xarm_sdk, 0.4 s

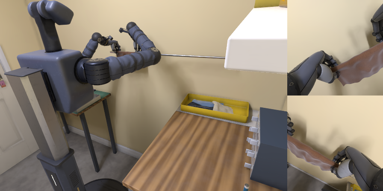R 660 -102 489, 0 11 -99, 100 -6 -1, 10, tips 15 34 124, 21 59 125, 4 59 124, -12 56 122, -28 59 109. L 672 89 492, 36 -13 -92, -93 2 -37, 13, tips 15 -33 124, 21 -61 125, 4 -61 125, -12 -60 123, -28 -60 109. Base. Camera -474 -740 768, 79 43 -44, 45 -89 -8
right.set_servo_cartesian([660.0, -101.5, 489.5, -179.6, -6.4, 86.4])
right.set_gripper_position(84)
right.move_thumb(15.3, 34.3, 124.0)
right.move_index(20.7, 59.0, 124.7)
right.move_middle(4.4, 58.7, 124.4)
right.move_ring(-12.4, 56.4, 122.2)
right.move_little(-27.8, 58.6, 109.3)
left.set_servo_cartesian([671.8, 88.9, 491.6, -158.2, -6.7, -93.9])
left.set_gripper_position(114)
left.move_thumb(14.9, -33.4, 123.8)
left.move_index(20.8, -61.4, 124.9)
left.move_middle(3.9, -61.2, 124.6)
left.move_ring(-12.4, -60.1, 122.9)
left.move_little(-27.6, -60.3, 108.9)
base.move(0.0, 0.0, 0.0)

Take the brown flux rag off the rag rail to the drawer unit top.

right.set_servo_cartesian([658.7, -101.0, 499.6, -180.1, -6.5, 86.4])
right.set_gripper_position(0)
right.move_thumb(16.6, 47.7, 119.5)
right.move_index(20.9, 53.8, 122.9)
right.move_middle(4.7, 57.4, 124.1)
right.move_ring(-12.2, 53.7, 121.1)
right.move_little(-27.8, 57.6, 109.3)
left.set_servo_cartesian([668.5, 89.3, 498.9, -158.0, -6.7, -93.7])
left.set_gripper_position(0)
left.move_thumb(16.7, -47.1, 119.9)
left.move_index(20.7, -55.4, 123.0)
left.move_middle(4.0, -58.8, 123.6)
left.move_ring(-12.6, -56.0, 121.4)
left.move_little(-27.6, -60.2, 109.5)
